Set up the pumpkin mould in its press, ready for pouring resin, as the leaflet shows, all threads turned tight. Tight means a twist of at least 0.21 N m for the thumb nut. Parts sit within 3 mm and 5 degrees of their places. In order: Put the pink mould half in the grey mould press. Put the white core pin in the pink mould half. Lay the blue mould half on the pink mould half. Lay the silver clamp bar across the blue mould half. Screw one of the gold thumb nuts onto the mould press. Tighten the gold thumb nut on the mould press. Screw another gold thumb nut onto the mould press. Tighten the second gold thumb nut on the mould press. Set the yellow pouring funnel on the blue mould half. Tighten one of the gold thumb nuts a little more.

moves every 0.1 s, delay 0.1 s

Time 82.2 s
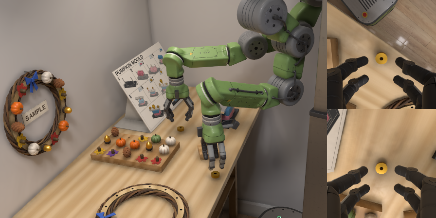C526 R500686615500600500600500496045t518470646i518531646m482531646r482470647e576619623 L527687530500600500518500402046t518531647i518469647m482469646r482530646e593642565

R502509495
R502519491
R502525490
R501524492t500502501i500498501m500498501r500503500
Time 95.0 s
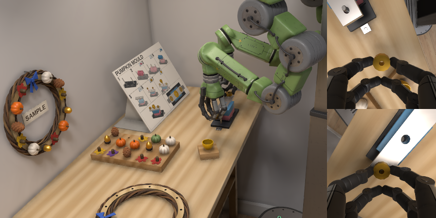C526 R555680654500600500400500493022t518482646i518520646m482507642r482495642e625639631 L532677593500600500561500421024t518520646i518480646m482493642r482506642e583636539

R509501497501561500500e509500498
R509501496501560500500t500513495i499482494m500493497r500507497e508502498
R507501495500554500500t500505498i500494498m500498499r500502499
R505501495500545500500t500499500i500501500m500501500r500499500
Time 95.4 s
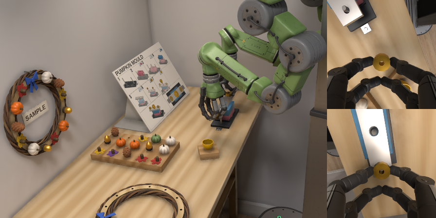C526 R558680652500600500428500569023t518481646i518520647m482507642r482495642e628641630 L532678593500600500561500421024t518520646i518480646m482493642r482506642e583636539

R503501496500527500500t500499500i500501500m500501500r500499500
Rt500498500i500501500m500502500r500498500
Rt500498500i500502500m500502500r500498500
R500499500500497500500t500494500i500505500m500508501r500492501
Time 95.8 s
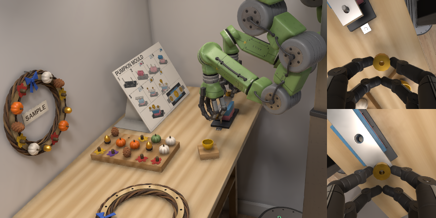C526 R559680651500600500446500584028t518479647i518522647m482509642r482493642e629642630 L532678593500600499561500421024t518520646i518480646m482493642r482506642e583636539

R499499502500483500500i500507500m500513503r500485503
R497499504500466500500t501496500i500504500m500513503r500485503
R494499504500450500500i500501500m500510503r500489503
R492499504500442500500i500499500r500494502
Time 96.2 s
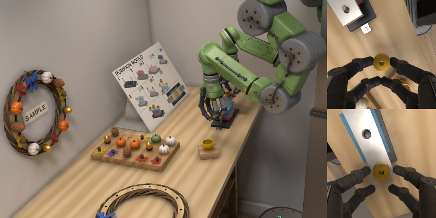C526 R557680652500600500416500554038t518473647i518528647m482523646r482477646e627640631 L532678593500600500561500421024t518520646i518480646m482493642r482506642e583636539

R491499503500439500500m500503501r500496501
R491499501500438501500m500502500
R492499498500437501500e497487501 Le500501500
R492499496500437500500m500501500
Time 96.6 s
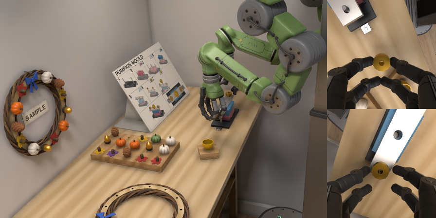C526 R554680653500600500405500469038t519473647i518527647m482526646r482474647e625636631 L532678593500600500561500421024t518520646i518480646m482493642r482506642e583636539

R493499494500438500500
R495500492500438500500
R497500491500438501500
R498500491500437501500
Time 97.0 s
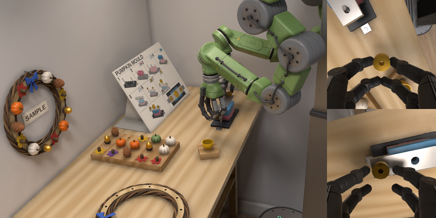C526 R551680651500600500464500407038t519473647i518527647m482526646r482474647e624631631 L532678593500600500561500421024t518520646i518480646m482493642r482506642e583636539

R501500491500437500500
R503499491500438500500
R505499491500438500500e505497498
R506499492500438500500e506500498
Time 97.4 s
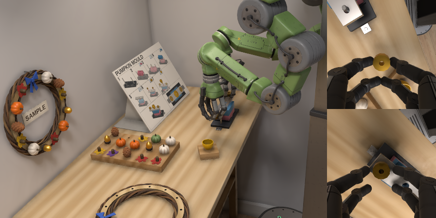C526 R551680647500600500551500414038t519473647i518527647m482526646r482474647e626628631 L532678593500600500561500421024t518520646i518480646m482493642r482506642e583637539

R507500494500437500500e507502498
R508499495500437500500e508501499
R510500497500437500500e509501499
R510499499500438500500e509500499
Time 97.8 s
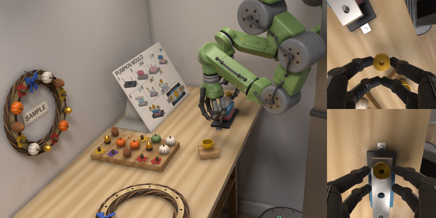C526 R554679645500600500599500486038t519473647i518527647m482526646r482474647e629629630 L532678593500600500561500421024t518520646i518480646m482493642r482506642e583637539

R510500502500438500500e508501499
R509500504500438500500e507502499
R508500505500437500500e506501499
R507500507500437500500e505500499
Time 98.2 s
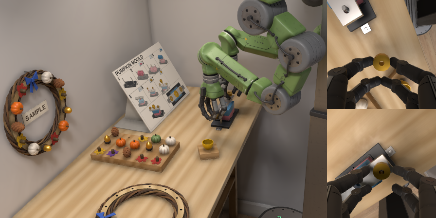C526 R558680646500600500573500568038t519473647i518527647m482526646r482474647e632629629 L532678593500600500561500421024t518520646i518480646m482493642r482506642e583637539

R505500508500438500500e503500500
R503500508500439500500t500503500i500497500m500498500r500503500e501499500
R501499508500445500500t500508500i500491500m500492500r500508500
R500499507500454500500t500512500i500488500m500489500r500512500e498497500
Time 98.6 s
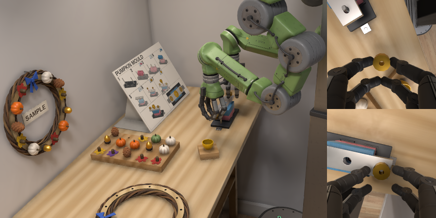C526 R559679649500600500497500600031t519477647i518524647m482524646r482476647e633629629 L532678593500600500561500421024t518520646i518480646m482493642r482506642e583637539

R500500504500472500500t500503500i500498500m500498500r500502500e498501500
Rt500504498i500492497m500495498r500506498
Rt500510495i500483493m500488495r500513494
R501500500t500515494i500476490m500480492r500520491
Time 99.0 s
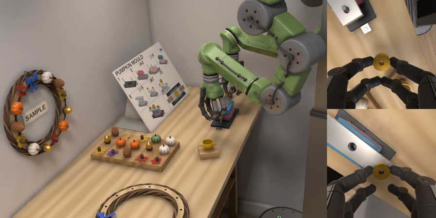C526 R559680650500600500472500596024t519480646i518521647m482515644r482486645e632629629 L532678593500600500561500421024t518520646i518480646m482493642r482506642e583637539

R501500500501503500500m500485493r500515493
R502499497501517500500t499517494i500475490m500490496r500510496
R502499494500535500500
R501500492500550500500r500508497
